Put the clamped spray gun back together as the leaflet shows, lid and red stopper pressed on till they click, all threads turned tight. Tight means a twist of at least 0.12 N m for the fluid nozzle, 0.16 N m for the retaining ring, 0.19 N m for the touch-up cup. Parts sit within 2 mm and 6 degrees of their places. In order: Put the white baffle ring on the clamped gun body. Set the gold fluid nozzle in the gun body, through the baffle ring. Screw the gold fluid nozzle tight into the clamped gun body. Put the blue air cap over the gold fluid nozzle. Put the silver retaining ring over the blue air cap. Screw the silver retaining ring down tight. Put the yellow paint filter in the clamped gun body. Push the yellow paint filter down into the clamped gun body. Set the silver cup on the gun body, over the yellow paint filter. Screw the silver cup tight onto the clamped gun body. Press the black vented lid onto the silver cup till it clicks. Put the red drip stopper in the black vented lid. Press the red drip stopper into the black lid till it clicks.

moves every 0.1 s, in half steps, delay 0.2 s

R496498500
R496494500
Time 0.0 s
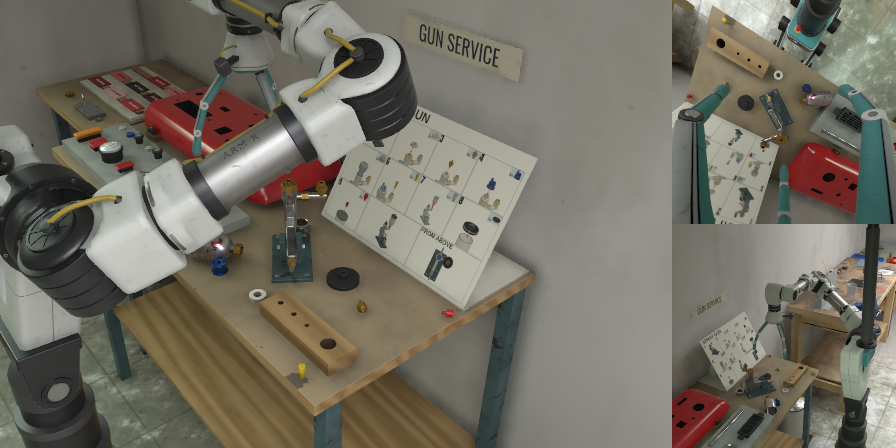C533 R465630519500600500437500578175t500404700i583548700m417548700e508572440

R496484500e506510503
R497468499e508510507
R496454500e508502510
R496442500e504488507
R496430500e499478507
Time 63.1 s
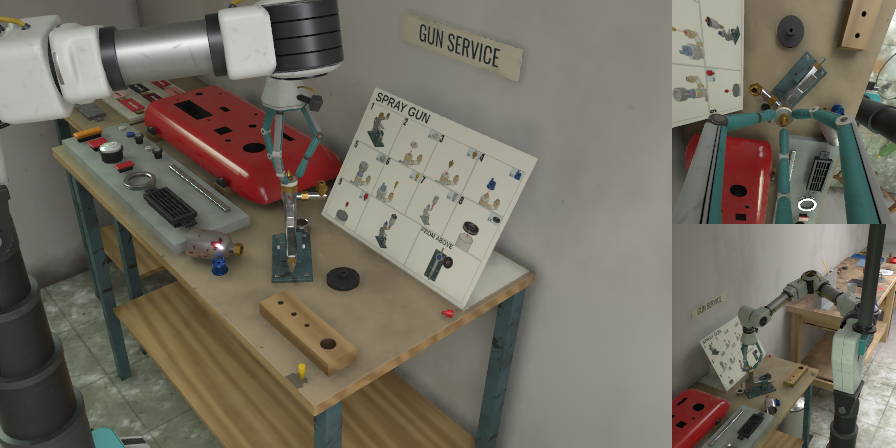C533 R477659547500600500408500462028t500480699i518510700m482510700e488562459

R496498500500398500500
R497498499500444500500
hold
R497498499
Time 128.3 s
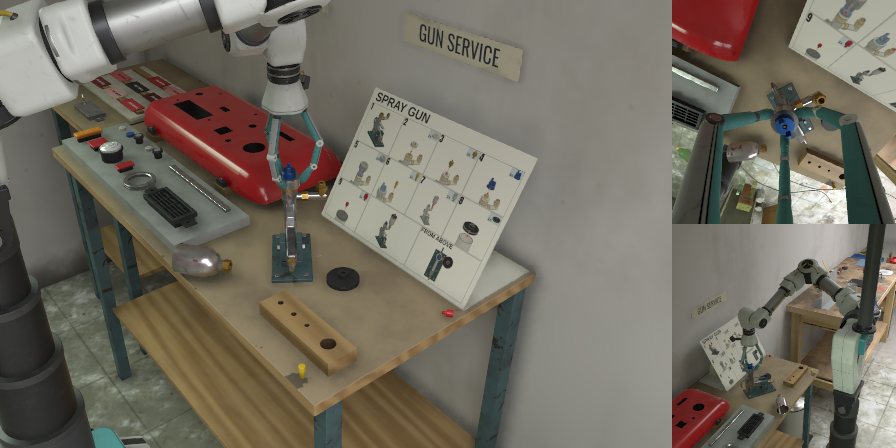C533 R477661547500600499560499420036t500476699i522512699m480513699e483546466

R496498500500486500500t500498500i501500500m499501500
R497498499500448500500t500498500i501500499m498501499e503506496
R498498501500408500500t500497500i502500500
R498498501500374500500t500495500i504502499m495502500e505512493
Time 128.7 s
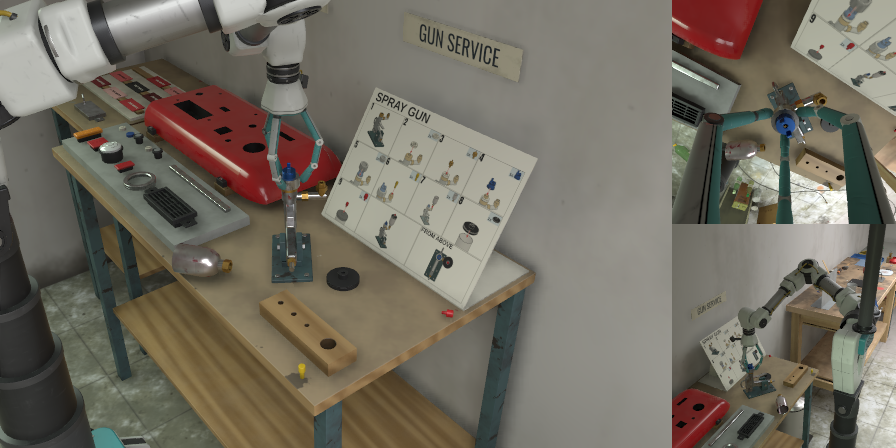C533 R477661547500600499564499423040t500474699i525514700m479514700e483546466

R498498501500360500500i503502500
R497498499498354501500m496501500e505514493
R497498499498354501500
R497498499498352501500t500499500m499500500e505516493
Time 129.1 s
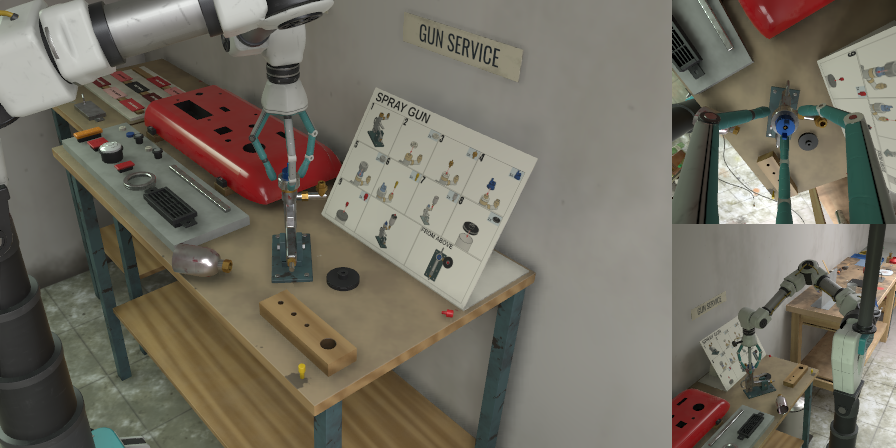C533 R477661547501600500598499479049t500469699i528515699m474516699e484547465

R498498501501354502500
R498496501501352502500e504510491
R498496501500352500500
R496498500500352500500
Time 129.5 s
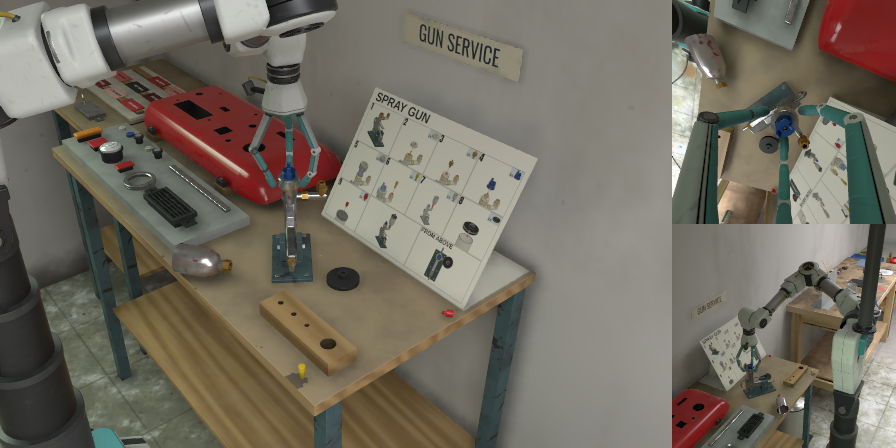C533 R477661547500600500582500557051t500468699i528516700m473516699e485550464

R496498500498352501500e503510496
R497498499498354501500
R498496501500354500500
R496498502500354500500e503510496
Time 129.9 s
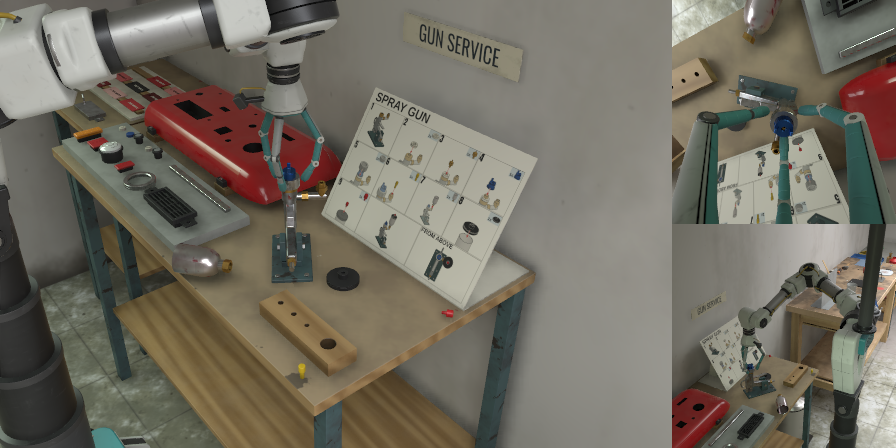C533 R477661547500600500514500599051t500468699i528516700m473516699e485552463

R497498499500352500500
R497498499500352500500
R498498501500352500500e503508496
R496498502500352500500
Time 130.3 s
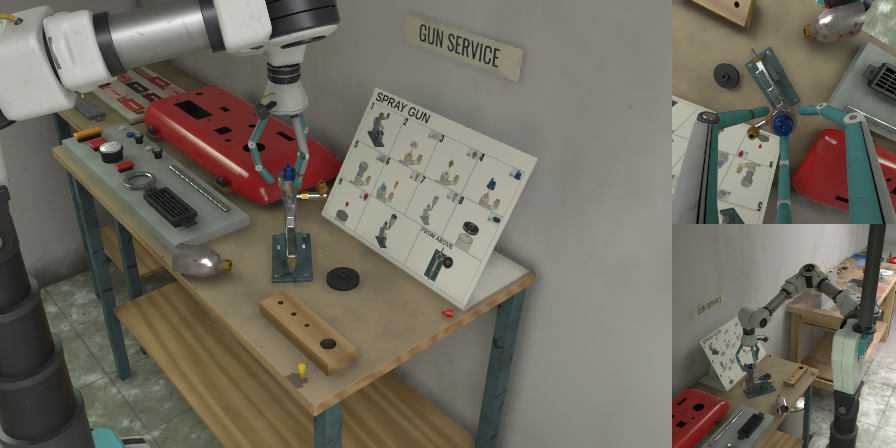C533 R477661547500600500437500578051t500468699i528516700m473516699e486553462

R496498502500352500500
R496498500500352500500e502508499
R497498499500354500500
R497498499500354500500
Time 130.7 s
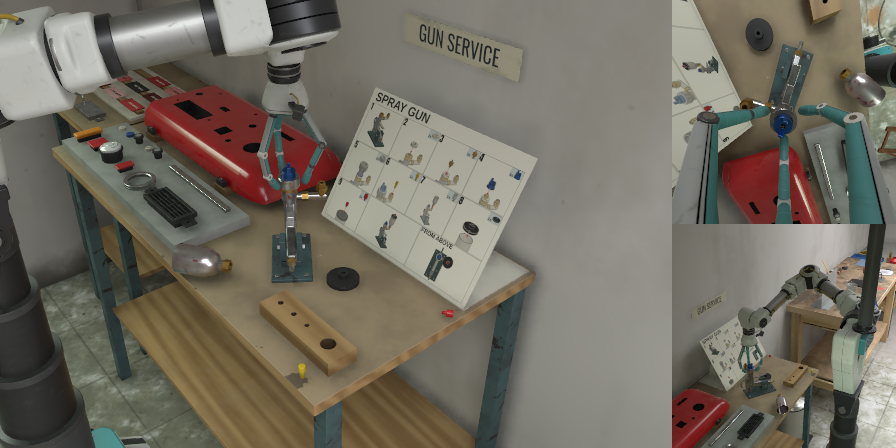C533 R477661547500600500400500506051t500468699i528516700m473516699e486554462

R496498500500360500500e501504497
R496498500500398500500
R496498502500442500500
hold
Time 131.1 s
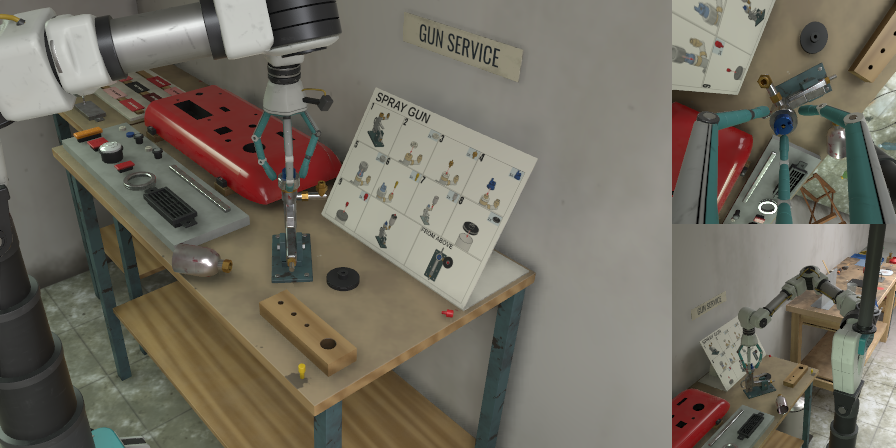C533 R477661547500600500426500433051t500468699i528516700m473516699e486555461

hold
R497498499
hold
Rt500505500i495497500m504497500
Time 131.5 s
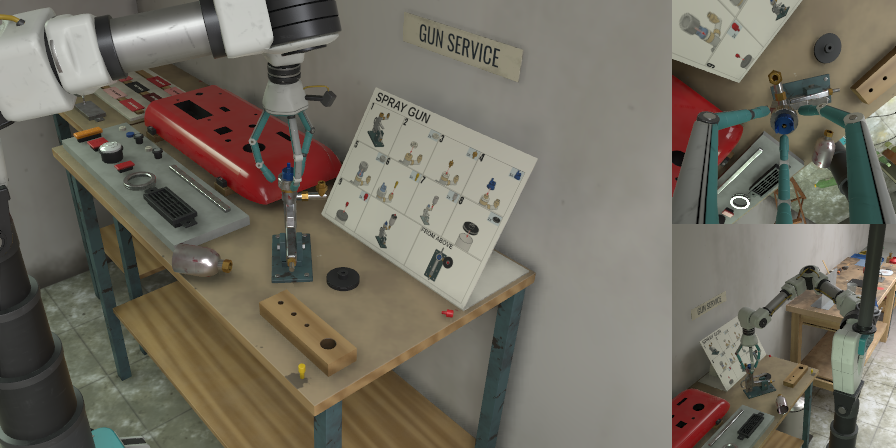C533 R477661547500600500438500422051t500468699i528516700m473516699e486555462

Rt500510500i490495500m509494500
Rt500503500i495498499m504497499
Rt500510497i486492495m514492496
Rt500519494i475485490m523487491
Ri477486491
R496496500499524498500t500520494i474484490m525486491
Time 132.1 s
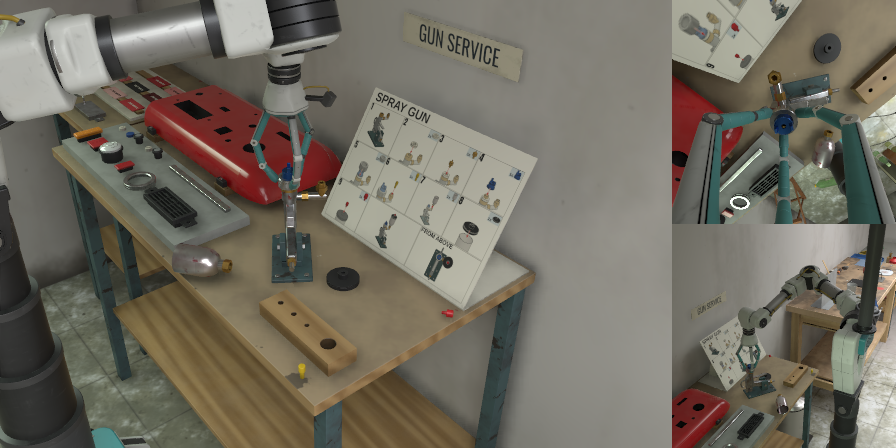C533 R477661547500600500438500422036t500475698i521512699m479511699e486555462

R497496499499568498500t500522493i471483488m528484489
R497496499499610498500t500524492i469482487m529483488
R497496499502634499500m528483488e500494496
R497496499502644499500
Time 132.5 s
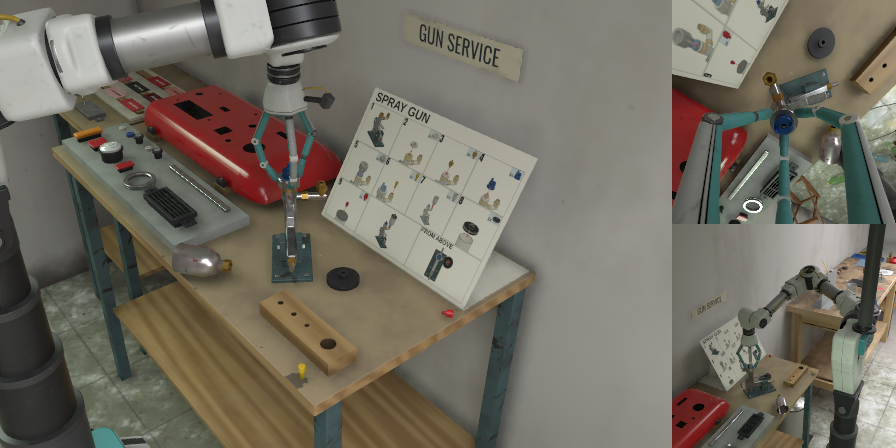C533 R477661547500600500424500435035t500475698i521511699m481511698e486555462

R497496499502646499500
R497496499499648498500e498492501
R496496497499648498500
R496496497499648498500e498490501
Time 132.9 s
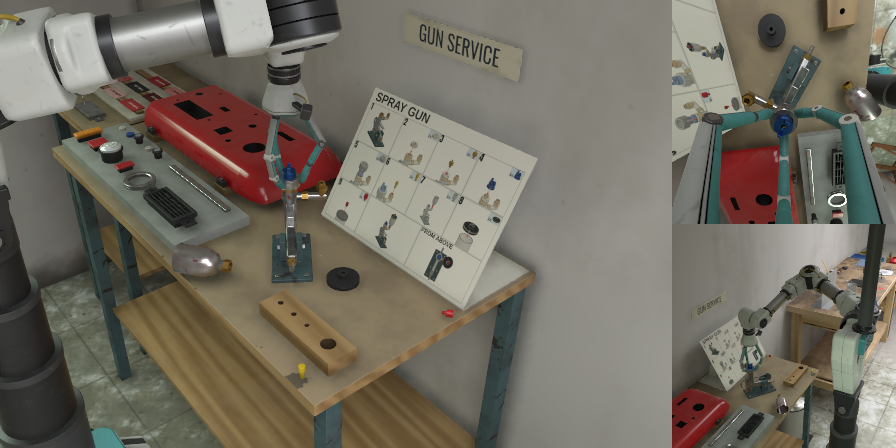C533 R477661547500600500400500509035t500476698i521512699m480511698e486555462

R496496497500648500500
R496496497502646499500e499492498
R495496496502648499500
R494496497499648498500e498492501
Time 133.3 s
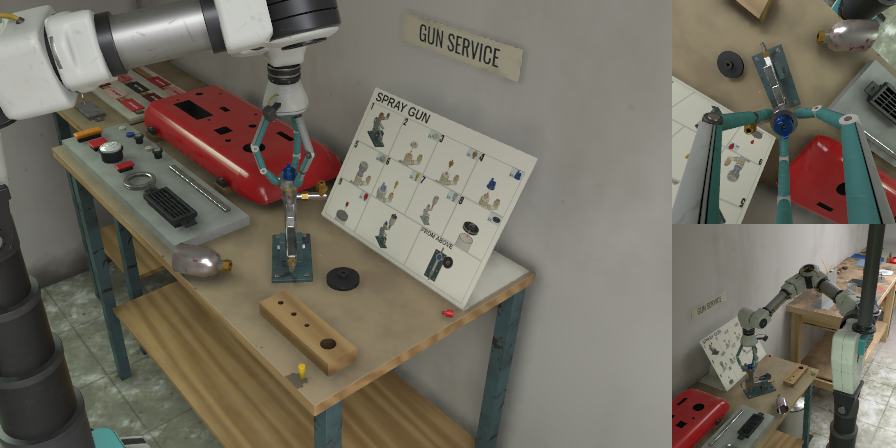C533 R477661547500600500439500579035t500476698i521512699m480511698e486553462

R494496497500648500500e497490504
R495496498500646500500
R495496498500646500500t500522493i471480487m530482487
R495496498500648500500e497492504
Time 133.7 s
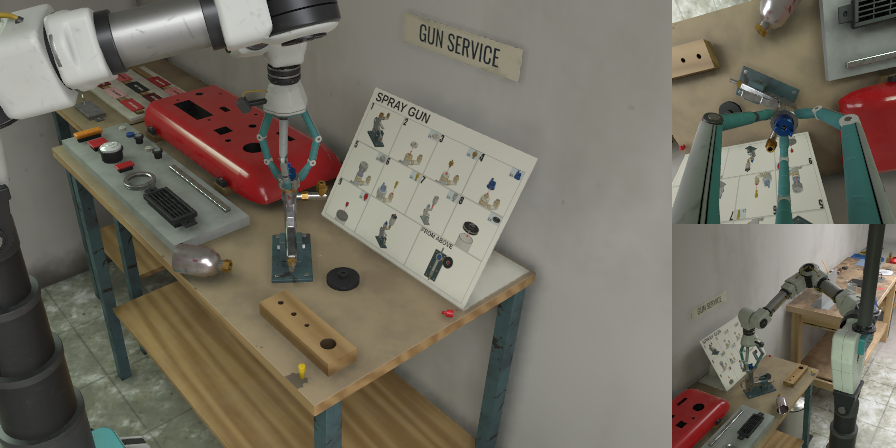C533 R477661547500600500516500599035t500477698i520513699m480512698e485552462

R493496499500648500500
R493496499499642498500
R493496499499630498500e497490506
R493496499500616500500i469482487m528481487
